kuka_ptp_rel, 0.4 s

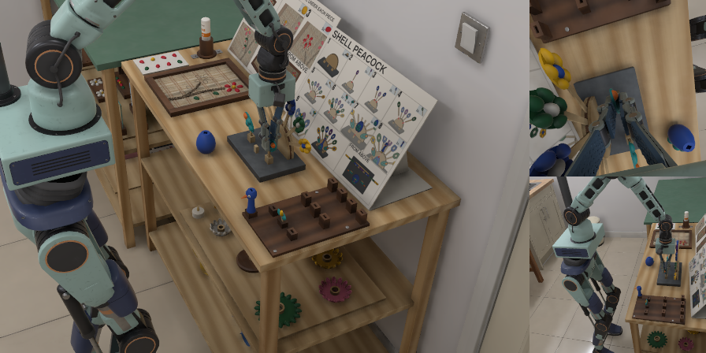R joints 14 42 11 108 -15 32 -82, 497 -45 79, -1 -1 -100, -100 1 1, 8. Torso joints 430. Base. Camera -171 -1305 1066, 37 70 -61, 89 -45 2

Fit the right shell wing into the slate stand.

PTP_REL {A1 -0.20, A2 0.57, A3 -0.20, A4 -0.09, A5 -0.18, A6 -0.52, A7 0.22}
GRIP(20.2)
